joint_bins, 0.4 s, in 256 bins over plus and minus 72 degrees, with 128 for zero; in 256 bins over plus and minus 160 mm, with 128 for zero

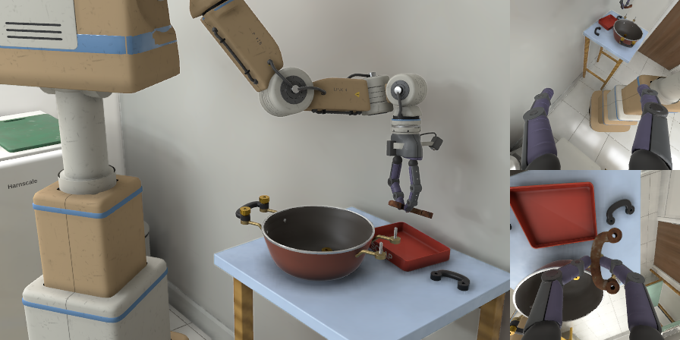R joints 3 32 46 66 55 -100 35, 110 -694 947, -19 -7 -98, -77 -60 20, 9, tips 0 -13 146, 0 13 146. L joints 55 37 -44 101 -81 10 152, 360 96 1158, -9 -74 -66, -98 -5 19, 126, tips 0 75 146, 0 -74 147. Torso joints 701. Base. Camera -1151 -808 1459, 89 31 -33, 33 -94 -1

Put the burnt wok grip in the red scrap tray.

142 117 125 134 139 147 144 0 128 128 128 128 128 128 128 128 128 128 128 128 128 255 128 128 128 128 128 128 128 128 128 128
